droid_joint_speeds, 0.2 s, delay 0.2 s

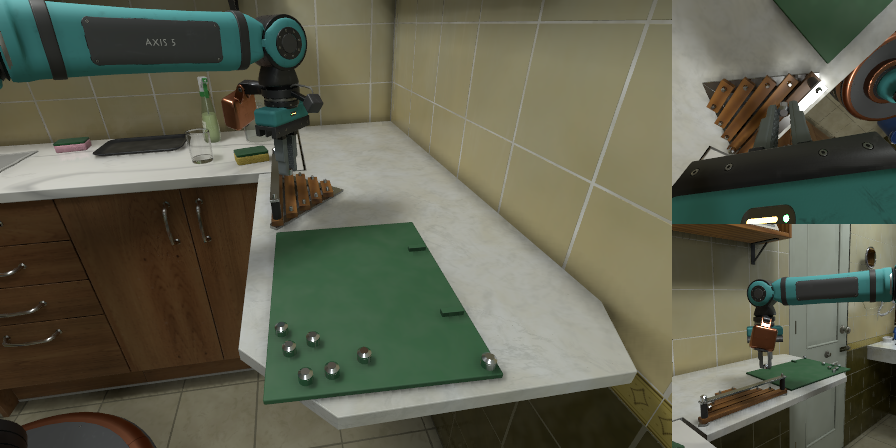R joints -6 4 89 0 87 -114, 694 65 1018, -1 0 -100, -87 -50 1, 16. Camera 424 -580 1270, 44 75 -49, 85 -52 -3

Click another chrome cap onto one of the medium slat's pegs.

[-0.24, 0.29, -0.36, 0.00, 0.07, 0.25, 1.00]
